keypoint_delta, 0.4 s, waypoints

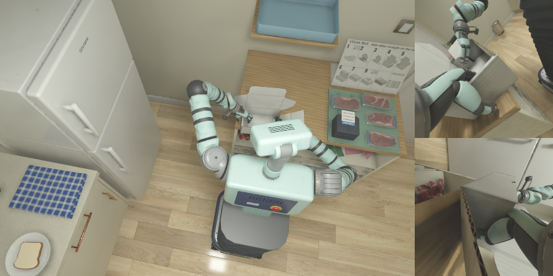R 393 1328 764, 9 57 82, -99 0 11, 0, tips 13 34 104, 17 44 105, 2 44 104. L 190 1345 768, 4 100 0, -99 4 12, 49, tips 13 -14 104, 18 -75 105, 4 -75 106. Base. Camera 2250, -1 90 44, 100 1 0

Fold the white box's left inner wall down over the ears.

R500503502501501499501501499t503523488i500482491m502492495 L499503501506500498497500499t500496500i500501500m500500499 B500500500
